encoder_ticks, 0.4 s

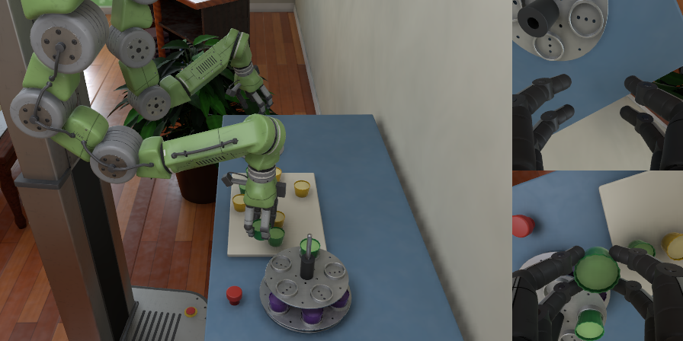R joints -5 -30 66 70 130 135 52, 427 -162 122, 0 1 -100, 13 99 1, 24, tips 19 -20 146, 18 20 146, -18 19 145, -18 -20 146. L joints 42 -15 13 117 137 117 61, 344 452 111, 21 27 -94, -79 61 0, 54, tips 19 35 147, 18 -35 147, -18 -34 147, -18 34 147. Torso joints 817. Base. Camera 518 -1054 919, -9 81 -58, 99 12 0
1986,1708,2798,2848,3526,3586,2644,24,19,-20,146,18,20,146,-18,19,145,-18,-20,146,2522,1877,2199,3375,3611,3377,2738,54,19,35,147,18,-35,147,-18,-34,147,-18,34,147,817,0,0,2048

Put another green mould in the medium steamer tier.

2091,1798,2860,2701,3519,3594,2359,8,18,-13,143,18,10,143,-18,9,143,-18,-10,142,2522,1881,2194,3378,3610,3378,2737,53,19,34,147,18,-36,147,-18,-34,147,-18,34,146,817,0,0,2048
